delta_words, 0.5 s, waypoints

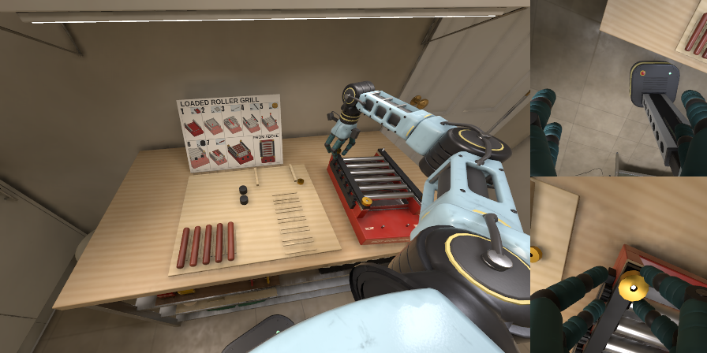R 281 433 554, 0 100 1, 88 0 47, 28, tips 19 -17 130, 19 28 132, -19 22 131, -19 -21 131. L -440 172 18, 0 100 0, 88 0 47, 112, tips 19 66 131, 19 -66 131, -19 -66 131, -19 66 131. Base. Head -28 46. Camera 560, 0 72 69, 100 0 0

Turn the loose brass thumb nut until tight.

R right 39 up 2 near 4 tipaway 0 close 7t499496501i500488497m500500500r500500500 L up 1 near 5 tipaway 0 B500500500
